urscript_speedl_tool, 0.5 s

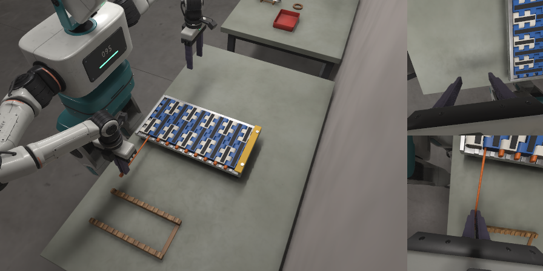R -283 912 525, 0 100 0, 90 0 -43, 5. L -40 815 1002, -1 100 0, -43 -1 -90, 80. Base. Camera 1827, 0 80 59, 100 0 0

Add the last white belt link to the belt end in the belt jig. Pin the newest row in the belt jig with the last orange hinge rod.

speedl(in_tool([0.022, 0.001, 0.000, 0.00, 0.00, 0.00]), a=5) # right
rq_move(255) # right
speedl(in_tool([-0.001, -0.004, 0.000, 0.00, 0.00, 0.00]), a=5) # left
rq_move(95) # left
set_base([0.000, 0.000, 0.000])
